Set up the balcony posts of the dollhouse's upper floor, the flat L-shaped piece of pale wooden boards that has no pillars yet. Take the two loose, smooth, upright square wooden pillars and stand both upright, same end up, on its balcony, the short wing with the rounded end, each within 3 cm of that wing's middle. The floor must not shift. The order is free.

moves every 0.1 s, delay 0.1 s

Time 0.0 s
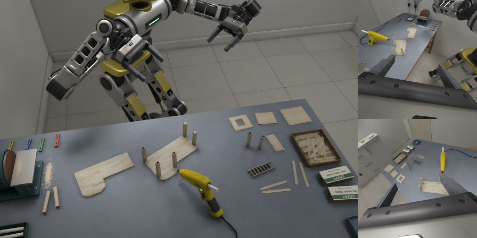C546 R474679480575553461450507414110e385699479 L535692539431548446448518583110e557706626

hold
R503501499500499500500
R508504498500498501490
R517509496500497502500
R526513494500495503485
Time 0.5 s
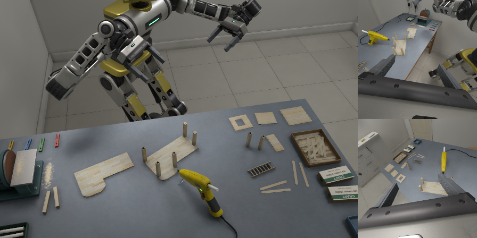C546 R477680479575554463452506413100e385698479 L535692539431548446448518583110e557706626

R535518492500492504500
R542521490500490505490
R546524489500489506500
R546525489500489505489
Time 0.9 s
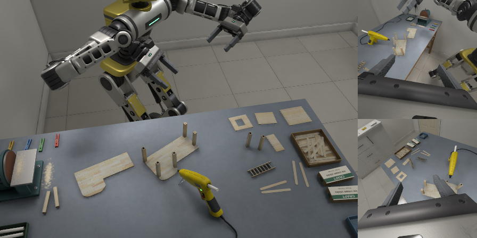C546 R493688475575559472463503407080e385686478 L535692539431548446448518583110e557706626

R546525489500490505500e530448496
R545526489500490505490e541456495
R546527490500489505500e547467494
R545526489500489505490
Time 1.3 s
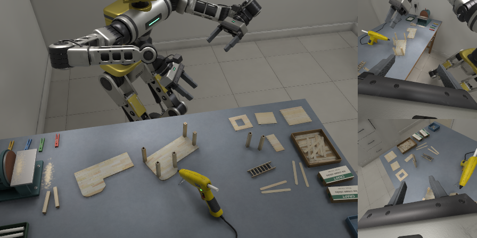C546 R515701470573567485479501402059e403659476 L535692539431548446448518583110e557706626

R544527489500489505500
R544527489500489505494
R544528489500490505500
R544529490500490505500
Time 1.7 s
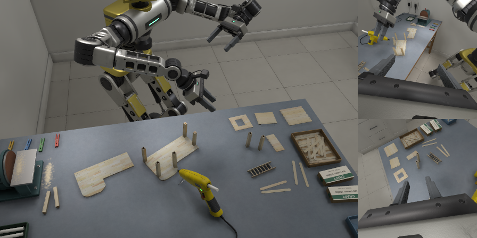C546 R534713466568573496494500400043e426657474 L535692539431548446448518583110e557706626

R542528491500490505500
R538527491500490504500
R534526492500491504500e549512510
R523517495500494502500e538499513
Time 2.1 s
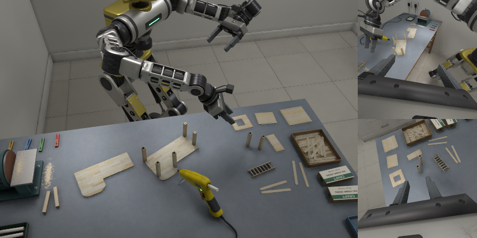C546 R550726462562578506509500400043e448666475 L535692539431549446448518583110e557706626

R511504498e517495508
Re503497502
R500500500500500500500
hold
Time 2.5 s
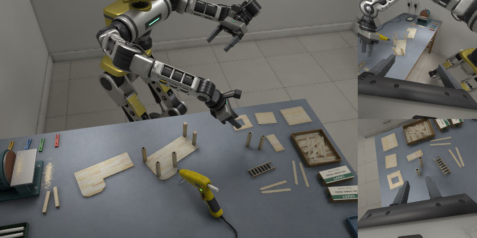C546 R553727461562578507511500401043e452664477 L535692539431548446448518583110e557706626

hold
R496499503500501501500
R490498507500503502500
R481495513500506503500
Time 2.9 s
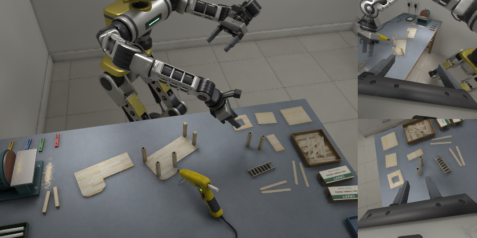C546 R551726463561579506509500400043e451662478 L535692539431548446448518583110e557706626

R472494519500508505500
R464492524500510506500e476466509
R458492527500511507500e471470508
R455491527501511507500e467475507
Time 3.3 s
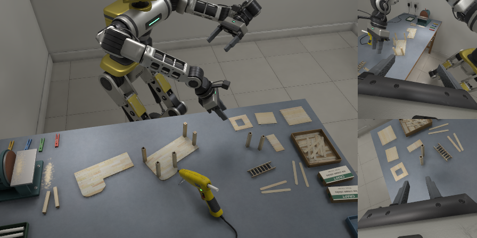C546 R536723472555584497495500400043e441648481 L535692539431548446448518583110e557706626

R455490527501510506500e465482506
R454489525501509505500e460492501
R453488522500507504500e454502496
R453485516500504501500e447509496
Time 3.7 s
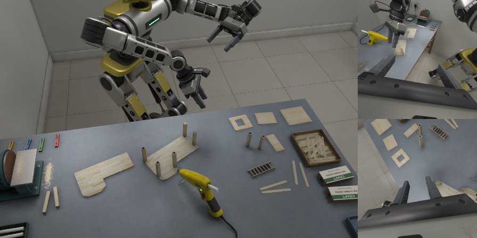C546 R516718483548587491482500402043e423643482 L535692539431548446448518583110e557706626

R453484508500500497500
R457483498499494493500
R464482490498489490500
R474484484499487489500
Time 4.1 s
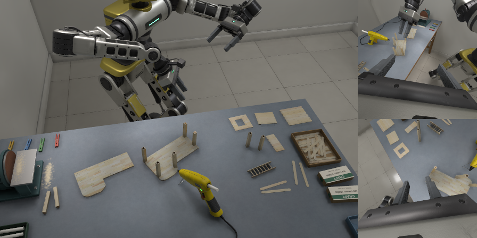C546 R500712484556583492486500401043e402651481 L535692539431548446448518583110e557707626

R482487481499486489500
R489490480500486489500
R495492479500486489500
R502496478501486490500
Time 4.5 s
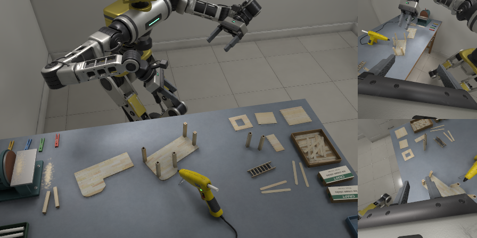C546 R493706475571570507509500400043e386690478 L535692539431548446448518583110e557707626

R507498479501487491500
R510500483501491494500
R510501488500495497500
R507501493
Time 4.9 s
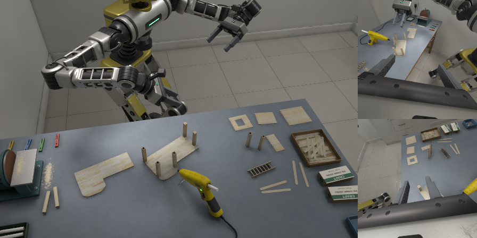C546 R496706468575563518523500403043e386684478 L535692539431548446448518583110e557707626

R503500498500500499500
hold
hold
hold
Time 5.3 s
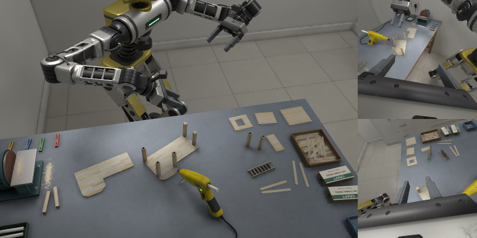C546 R497706468576563518524500403043e387677478 L535692539431548446448518583110e557707626

R499501497
R498500492500502499500
R497500485500504498500
R496502478501505497500
R495504471501507497500
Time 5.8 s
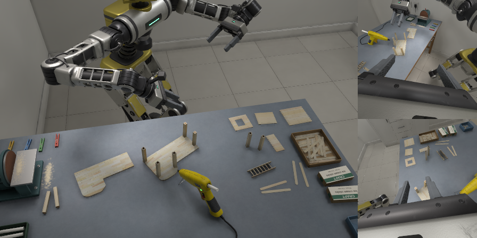C546 R497706464577561516521499402043e386680478 L535692539431548446448518583110e557707626

R494506467501508497500e500525499
R495511465502509497500e504531498
R498516464503509497500e508536498
R503522465504508497500e515540497
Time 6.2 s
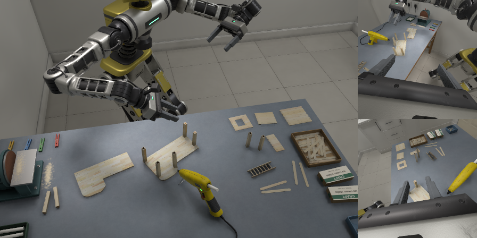C546 R495708451582557509510501400043e387691478 L535692539431548446448518583110e557706626

R509525469505507498500e522538496
R518530476505506500500e531537495
R527531483506504502500e539534495
R536531492506502503500e544529496
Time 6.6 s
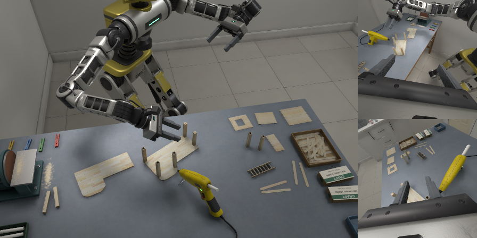C546 R500721437583555504499509400043e401711475 L535692539431548446448518583110e557706626

R545529500504499504500e550523497
R552524508503497505500e555516498
R555517515501496507500e558508499
R556510521499495508500e558500501
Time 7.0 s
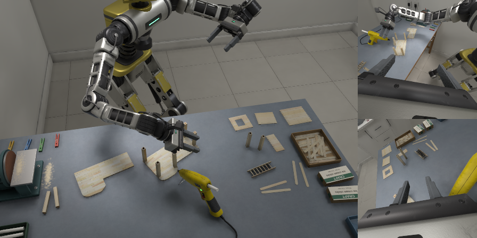C546 R517732437580559510500516401043e418718475 L535692539431548446448518583110e557706626

R555504525497494508500e557494503
R551498526496493508500e554489506
R546494526494494508500
R539490524493495508500
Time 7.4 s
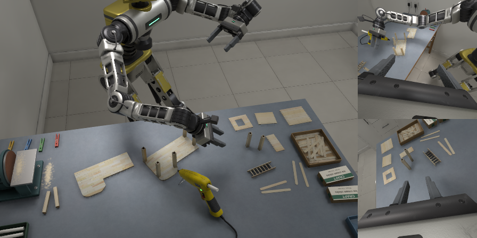C546 R543734449570570515509512401043e448714477 L535692539431548446448518583110e557706626

R532489521493495507500
R526488518493496506500
R519490515494497505500
R513492510496498503500
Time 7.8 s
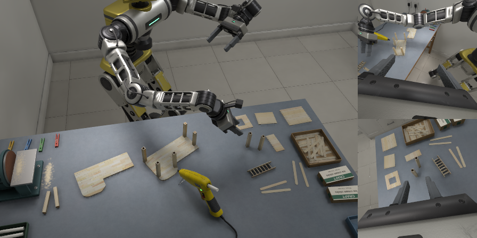C546 R555730457562577512515504401043e459708480 L535692539431548446448518583110e557706626

R507495505498499502500
R503498502
hold
hold
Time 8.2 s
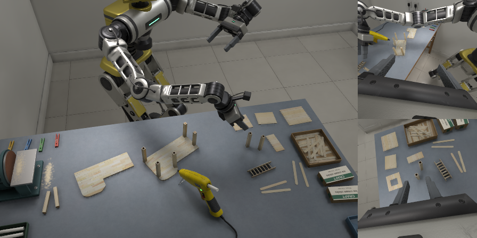C546 R559727460559580510516500401043e463704482 L535692539431548446448518583110e557706626

R505502502
R510506504
R516516506
R519525507
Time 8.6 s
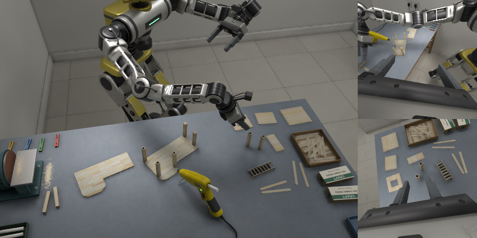C546 R562729461559580510516500401043e467704484 L535692539431548446448518583110e557706626

R516532506
R511535503
R508533501
R507527501
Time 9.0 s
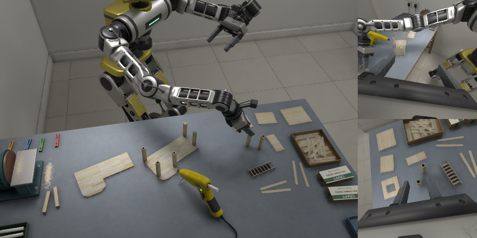C546 R568741463559580510516501401043e471707488 L535692539431548446448518583110e557706626

R505521501
R504517500
R503511500
R502506500
